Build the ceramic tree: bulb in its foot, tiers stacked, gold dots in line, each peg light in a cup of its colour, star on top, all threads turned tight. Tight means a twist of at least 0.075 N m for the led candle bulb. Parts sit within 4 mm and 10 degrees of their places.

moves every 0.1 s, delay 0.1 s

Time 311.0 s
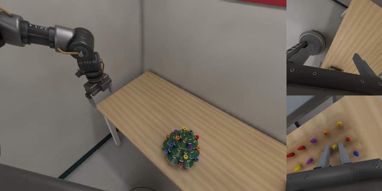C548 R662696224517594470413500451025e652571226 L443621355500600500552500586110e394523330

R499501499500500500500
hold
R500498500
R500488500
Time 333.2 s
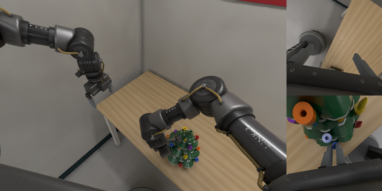C548 R526676311533594510528500404011e546571315 L443621355500600500552500586110e394523330

R500500500
hold
hold
hold
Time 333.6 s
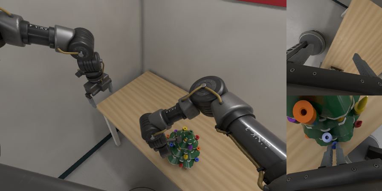C548 R526676311533594509528500404011e546571315 L443621355500600500552500586110e394523330

hold
R501500499
hold
hold
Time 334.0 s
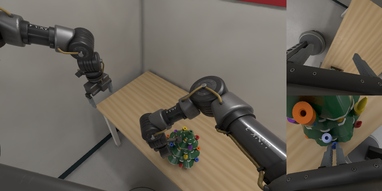C548 R527676311533594510528500404011e547571315 L443621355500600500552500586110e394523330

R500500500
hold
R500502500
R501507500500500501500
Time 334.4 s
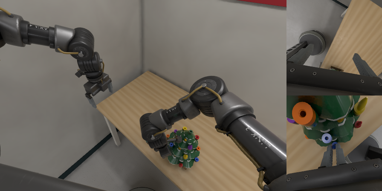C548 R527677311533594510528500404011e547571315 L443621355500600500552500586110e394523330

R501510500
R501510500
R500510499
R500511499
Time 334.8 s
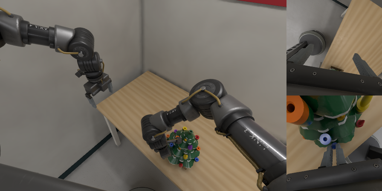C548 R527681311532594509528500404011e547574314 L443621355500600500552500586110e394523330

R500509500
R500505500
hold
hold
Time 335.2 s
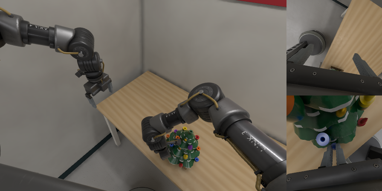C548 R527684311532594509528500404011e547576313 L443621355500600500552500586110e394523330

hold
R500499500500500500511
hold
R500500500
hold
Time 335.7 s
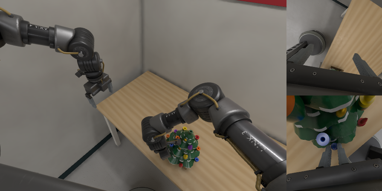C548 R527684311532594509528500404022e547576313 L443621355500600500552500586110e394523330

R497496499
R489486496
R487479490500502500500
R494477479500505500500
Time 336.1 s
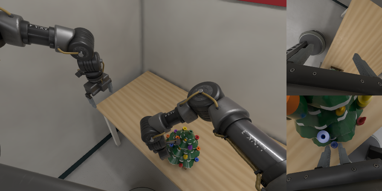C548 R524680310532594509528500404022e544573314 L443621355500600500552500586110e394523330

R506477467500508500500
R520478456500511500500e505485504
R532480452500513500500e509485504
R542485453500515499500e519493504
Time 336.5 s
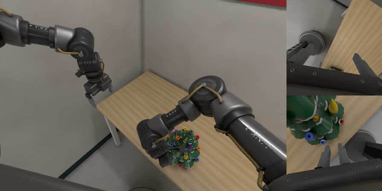C548 R529670294533594506515501401022e547567315 L443621355500600500552500586110e394523330

R548490456499517499500e529502502
R552495461499517500500e537502502
R555498465499517500500e542503500
R557500468499518500500e551506496
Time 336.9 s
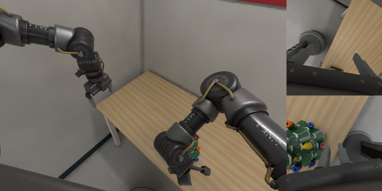C548 R549666277533594497491501400022e562568316 L443621355500600500552500586110e394523330

R558502471499518499500e561508492
R559504475500518499500e571506486
R560504477500517500500e580500477
R561505479500517500500e588495466
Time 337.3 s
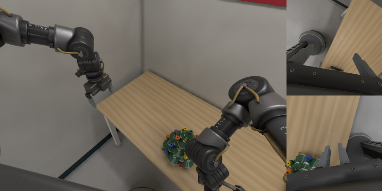C548 R574667265532594488465500406022e592570310 L443621355500600500552500586110e394523330

R561505482500516500500e590489454
R561506484500515500500e589486440
R560506485500514500500e584488425
R560506486500513500500e577494409
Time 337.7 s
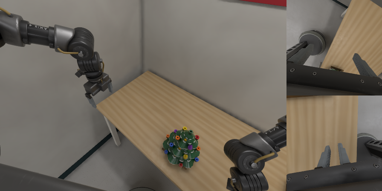C548 R600670257528594481444500417022e630565284 L443621355500600500552500586110e394523330

R560505487500510500503e561499403
R561505487500507500500e544500406
R563506489500504499500e530500416
R564506490e518496433
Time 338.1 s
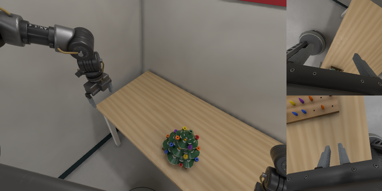C548 R626672253525594477433499426022e650565246 L443621355500600500552500586110e394523330

R562506491e510494449
R561508492e505495463
R558511493
R550517494
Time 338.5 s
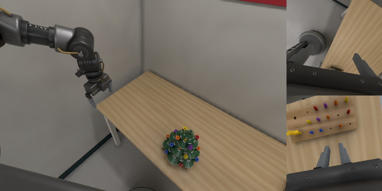C548 R654676249525594477432500426025e653563229 L443621355500600500552500586110e394523330

R537522495
R522526498
R510523500
R503512500
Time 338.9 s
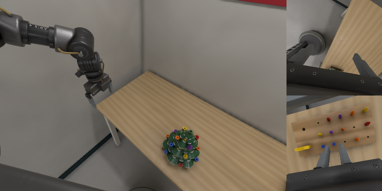C548 R668685247525594477433500426025e652568232 L443621355500600500552500586110e394523330

hold
R499500500
hold
R499505500
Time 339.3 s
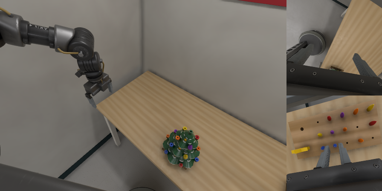C548 R668687247525594477433500426025e652568232 L443621355500600500552500586110e394523330

R499518500
R499525500
R499520501
R500511501500500500484
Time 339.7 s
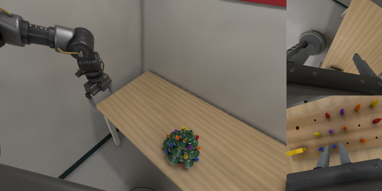C548 R668695247525594477433500426025e651574236 L443621355500600500552500586110e394523330

R500504500
hold
hold
R500495500
